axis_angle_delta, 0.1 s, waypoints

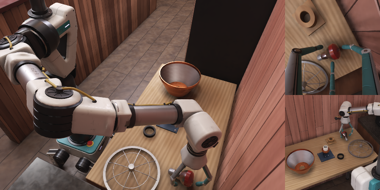R 701 -258 31, 0 0 -100, 36 -93 0, 76, tips 0 -44 200, 38 22 199, -38 22 199. Camera 665 -624 793, -25 66 -71, 94 35 0

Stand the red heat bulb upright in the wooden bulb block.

position: 0.0 0.0 0.0; gripper: 7.4; thumb: 0.0 0.3 0.0; index: -0.2 -0.1 0.0; middle: 0.2 -0.1 0.0
